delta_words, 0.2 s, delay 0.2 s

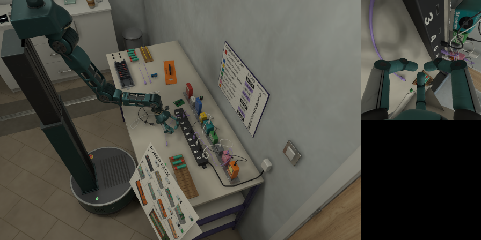R -22 1244 950, 61 70 -36, 47 -69 -56, 16, tips 0 -17 137, 14 8 136, -14 8 137. Base. Camera 1298, 1 77 64, 100 -1 0

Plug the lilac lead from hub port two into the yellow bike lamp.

R left 15 down 3 near 16 tipaway 14 cw 29 tipright 1 close 1t500500500i500501500m499500500 B500500500
